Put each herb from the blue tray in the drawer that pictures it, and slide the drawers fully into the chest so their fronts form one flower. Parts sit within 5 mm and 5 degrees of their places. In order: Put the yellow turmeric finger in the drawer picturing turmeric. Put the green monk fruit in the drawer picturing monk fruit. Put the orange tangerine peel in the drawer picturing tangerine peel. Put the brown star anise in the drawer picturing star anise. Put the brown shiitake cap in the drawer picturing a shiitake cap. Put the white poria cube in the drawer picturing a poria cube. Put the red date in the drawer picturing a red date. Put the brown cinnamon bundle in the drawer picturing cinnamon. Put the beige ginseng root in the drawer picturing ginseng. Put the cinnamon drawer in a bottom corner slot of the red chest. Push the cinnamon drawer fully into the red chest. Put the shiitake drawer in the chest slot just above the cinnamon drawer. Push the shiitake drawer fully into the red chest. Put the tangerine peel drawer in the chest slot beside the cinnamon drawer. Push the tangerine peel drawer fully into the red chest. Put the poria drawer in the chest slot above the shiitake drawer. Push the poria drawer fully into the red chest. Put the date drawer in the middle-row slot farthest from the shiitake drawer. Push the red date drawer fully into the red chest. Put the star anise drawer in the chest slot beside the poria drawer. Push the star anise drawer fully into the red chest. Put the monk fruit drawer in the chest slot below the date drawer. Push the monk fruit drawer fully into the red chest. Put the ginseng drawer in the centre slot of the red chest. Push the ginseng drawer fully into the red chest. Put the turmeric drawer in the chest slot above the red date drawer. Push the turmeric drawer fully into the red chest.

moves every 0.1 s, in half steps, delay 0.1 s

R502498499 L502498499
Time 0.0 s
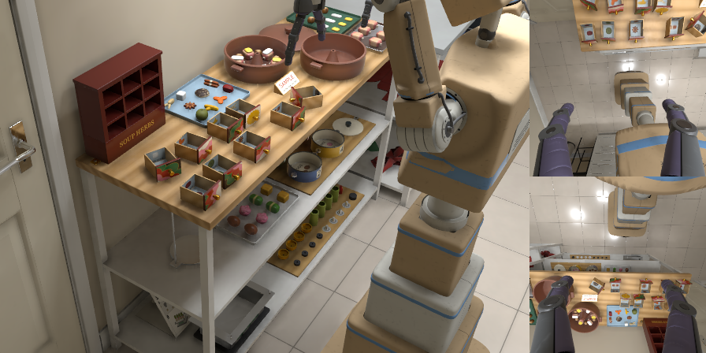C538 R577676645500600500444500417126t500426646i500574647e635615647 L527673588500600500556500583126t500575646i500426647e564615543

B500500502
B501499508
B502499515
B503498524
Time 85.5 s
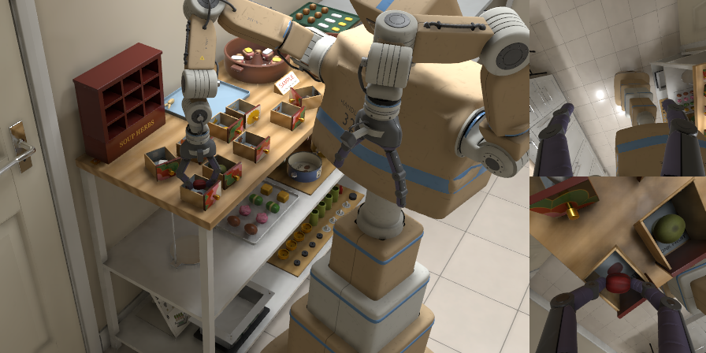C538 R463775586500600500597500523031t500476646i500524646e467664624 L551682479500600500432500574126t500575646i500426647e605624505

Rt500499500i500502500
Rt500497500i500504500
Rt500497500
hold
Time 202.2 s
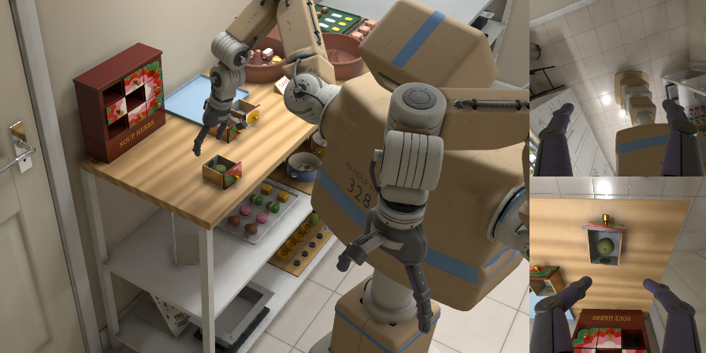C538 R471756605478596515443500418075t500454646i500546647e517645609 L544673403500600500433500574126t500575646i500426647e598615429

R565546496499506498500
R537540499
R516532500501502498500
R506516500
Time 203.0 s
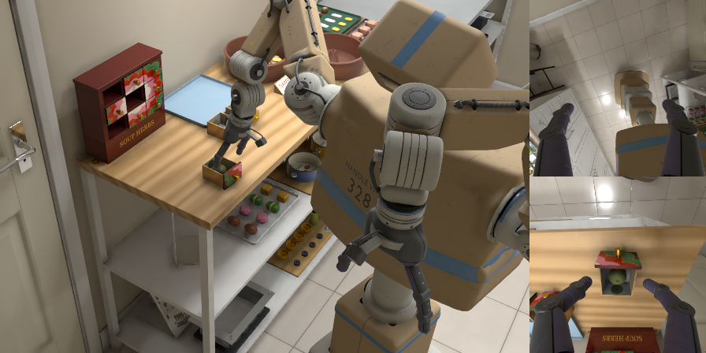C538 R482767604480597516440500420075t500454646i500546647e520652613 L544673403500600500433500574126t500575646i500426647e598615429

hold
R500498500
R498498499
R500498500
hold
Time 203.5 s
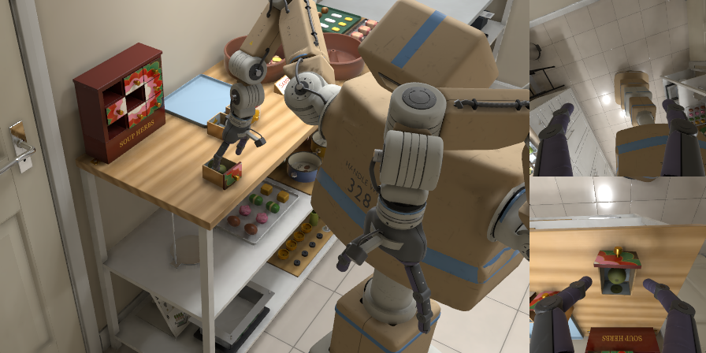C538 R482767604480597516440500420075t500454646i500546647e520652613 L544673403500600500433500574126t500575646i500426647e598615429

hold
hold
R504510501
R504524501499500502500
R502536501
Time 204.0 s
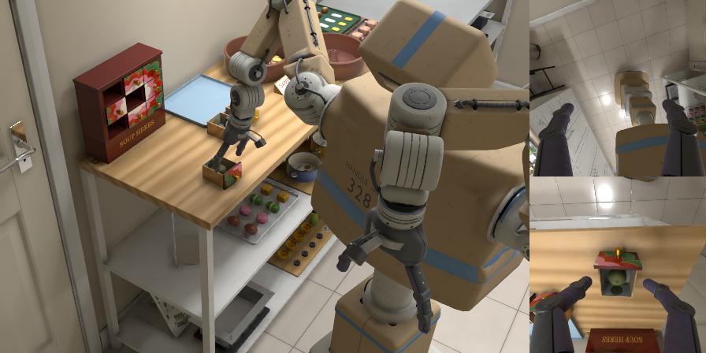C538 R482768604480597516440500420075t500454646i500546647e519652613 L544673403500600500433500574126t500575646i500426647e598615429

R504544499
R504538499
R502528499
R502514501
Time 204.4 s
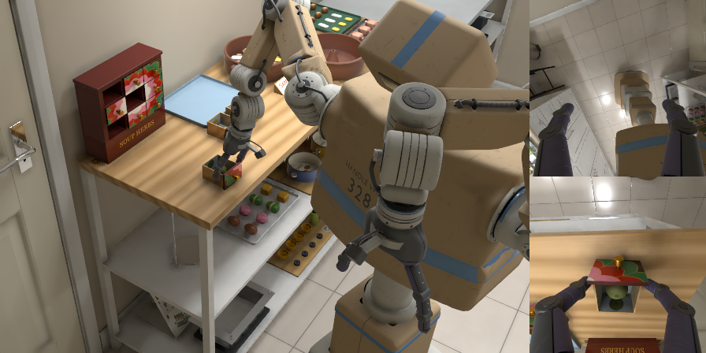C538 R482777604479597515440500420075t500454646i500546647e516660615 L544673403500600500433500574126t500575646i500426647e598615429

hold
hold
hold
Rt500512500i500488500
hold
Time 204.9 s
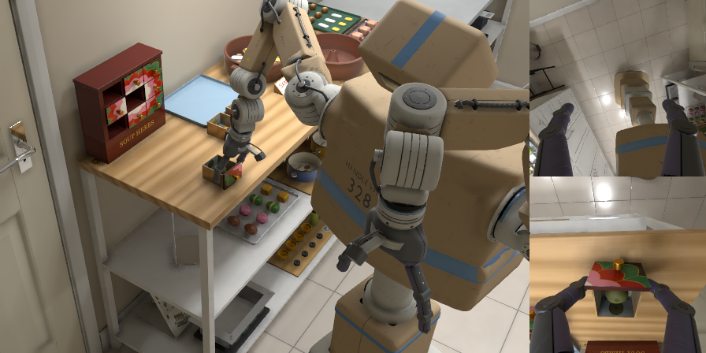C538 R482778604479597515440500420075t500454646i500545647e515661616 L544673403500600500433500574126t500575646i500426647e598615429

Rt500511500i500489500
Rt500504499i500492499
Rt500513497i500477495
Rt500522495i500464490
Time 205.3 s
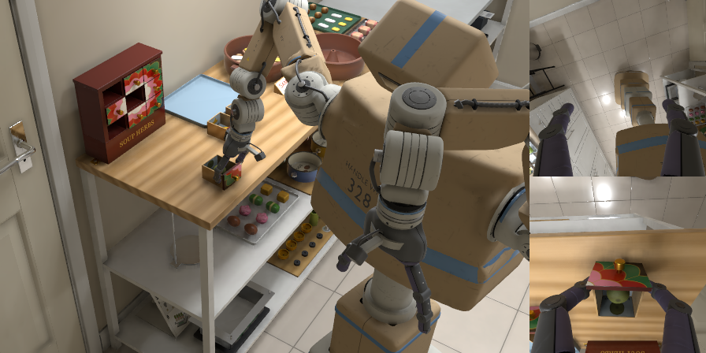C538 R482778604479597515440500420064t500460646i500541647e515661616 L544673403500600500433500574126t500575646i500426647e598615429

R504494499t500524495i500464490
R504490499t500527493i500462489
R502482499e512492501
R502472499
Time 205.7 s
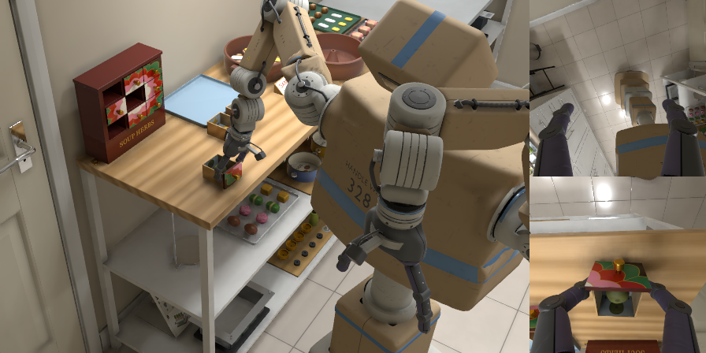C538 R482777604479597516440500420061t500461646i500539646e516661616 L544673403500600500433500574126t500575646i500426647e598615429

R502456499
R504438501
R498430501
R484434504499498502500
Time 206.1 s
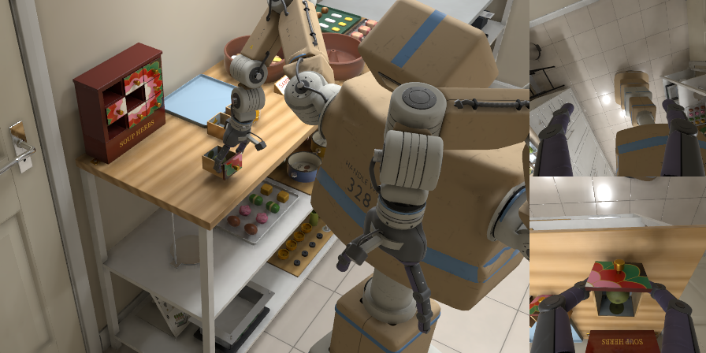C538 R482768604479597516440500420061t500461646i500539646e520654614 L544673403500600500433500574126t500575646i500426647e598615428

R465450507501496502500
R444470510503494503500
R422486515503494505500
R407494517502492507500
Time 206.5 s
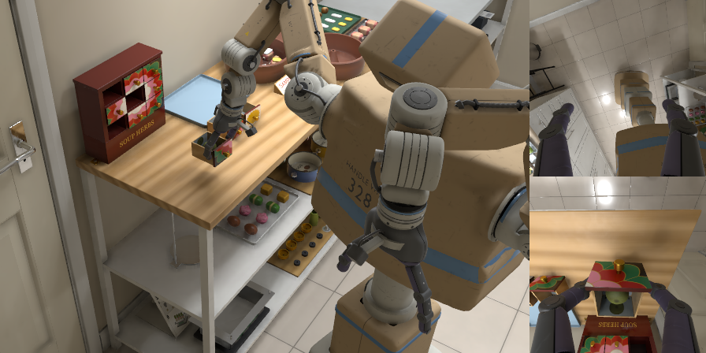C538 R473759606477596516443500418061t500461646i500539646e520647611 L544673403500600500433500574126t500575646i500426647e598615428

R400496517504490507500
R398496517504490507500
R398496517504490507500
R400496519504490507500
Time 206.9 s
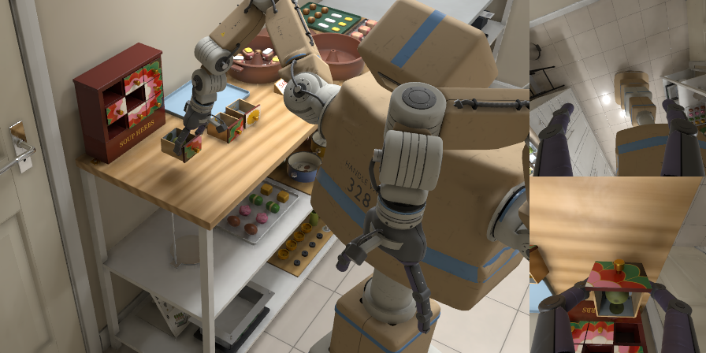C538 R452759610472595516448500415061t500461646i500539646e509651610 L544673403500600500433500574126t500575646i500426647e598615428

R402496520504492507500
R407498523504494507500
R421500525502496507500
R437500529
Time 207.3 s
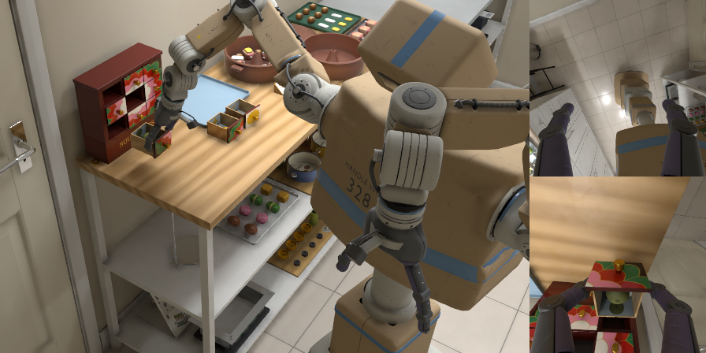C538 R431760614468593517453500412061t500461646i500539646e498658609 L544673403500600500433500574126t500575646i500426647e598615428

R454500527501498502500
R467500522
R480500513
hold
